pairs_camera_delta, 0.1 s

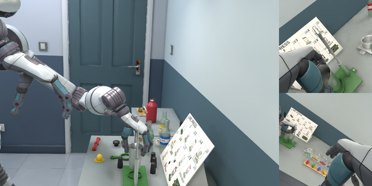R -280 49 798, -4 97 25, 100 3 7, 119, tips 21 -14 152, 30 130 154, 6 130 155. L -17 256 1252, -5 97 25, -98 -10 18, 55, tips 22 -19 153, 31 -94 155, 6 -95 154. Base. Camera 702, 4 -97 -25

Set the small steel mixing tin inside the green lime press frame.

R: position x=-1 y=-1 z=+0 rotation rx=+0.0 ry=+0.0 rz=+0.0 | L: position x=+1 y=+5 z=+3 rotation rx=-0.2 ry=+0.1 rz=-0.6 grip=-15 thumb thumb_x=+1 thumb_y=-19 thumb_z=-3 index index_x=-1 index_y=+13 index_z=-2 middle middle_x=+0 middle_y=+7 middle_z=-2 | base forward=+0 left=+0 turn_left=+0.0
